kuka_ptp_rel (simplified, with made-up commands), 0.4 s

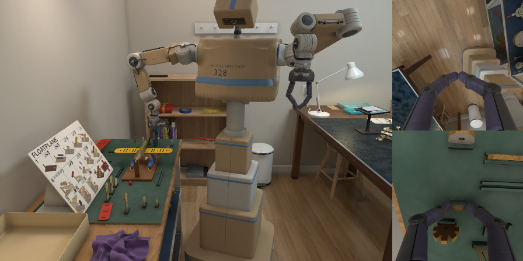R joints 50 85 -140 112 0 -25 76, 32 -484 27, -1 0 -100, 95 31 -1, 22, tips 0 -19 147, 0 20 147. L joints 131 45 -115 114 -83 27 -116, 347 320 393, 0 0 -100, 0 -100 0, 0, tips 0 9 145, 0 -5 146. Torso joints 609. Base. Camera 1557 320 667, -90 -32 -31, -33 94 -1

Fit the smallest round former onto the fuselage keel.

R: PTP_REL {A1 0.23, A2 0.52, A3 0.17, A4 0.43, A5 -0.42, A6 -0.09, A7 -0.22}
R: GRIP(4.3)
R: SET_thumb({thumb_x 0.0, thumb_y 8.8, thumb_z -4.0})
R: SET_index({index_x 0.0, index_y -12.2, index_z -5.2})
L: GRIP(0.2)
